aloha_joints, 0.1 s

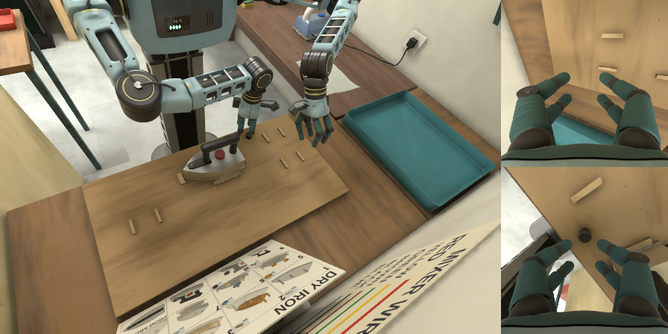R joints 68 0 -91 93 -111 93 -57, 330 90 866, -2 -4 -100, 87 -50 0, 33, tips 19 -24 131, 19 25 131, -19 25 131, -19 -25 131. L joints 87 63 -98 119 -119 68 -116, 502 230 935, 43 0 -91, -91 0 -43, 40, tips 19 28 131, 19 -28 131, -19 -28 131, -19 28 131. Torso joints 710. Base. Camera 803 -249 1507, -42 36 -83, 49 86 13
[1.521, 1.095, -1.719, 2.085, -2.082, 1.190, -2.032, 0.36, 0.019, 0.028, 0.131, 0.019, -0.028, 0.131, -0.019, -0.028, 0.131, -0.019, 0.028, 0.131, 1.185, -0.001, -1.583, 1.626, -1.933, 1.621, -0.993, 0.30, 0.019, -0.024, 0.131, 0.019, 0.025, 0.131, -0.019, 0.025, 0.131, -0.019, -0.025, 0.131, 0.710, 0.000, 0.000, 0.000]

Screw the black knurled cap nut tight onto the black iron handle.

[1.521, 1.096, -1.719, 2.084, -2.082, 1.190, -2.032, 0.36, 0.019, 0.028, 0.131, 0.019, -0.028, 0.131, -0.019, -0.028, 0.131, -0.019, 0.028, 0.131, 1.178, -0.002, -1.592, 1.617, -1.941, 1.610, -0.998, 0.30, 0.019, -0.024, 0.131, 0.019, 0.025, 0.131, -0.019, 0.025, 0.131, -0.019, -0.025, 0.131, 0.710, 0.000, 0.000, 0.000]
